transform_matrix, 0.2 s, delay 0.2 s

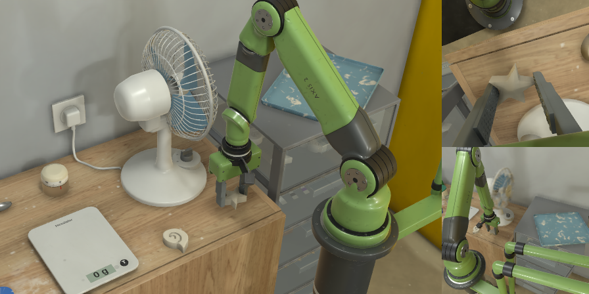R 300 73 63, 0 0 -100, 2 100 0, 51. Camera -658 848 1205, 62 -47 -63, -57 -82 5
matrix: -1.000 0.024 0.002 0.300 0.024 1.000 0.000 0.073 -0.002 0.000 -1.000 0.063; gripper: 0.051

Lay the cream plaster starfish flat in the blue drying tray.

matrix: -1.000 0.023 -0.001 0.286 0.023 1.000 -0.002 0.008 0.001 -0.002 -1.000 0.141; gripper: 0.038
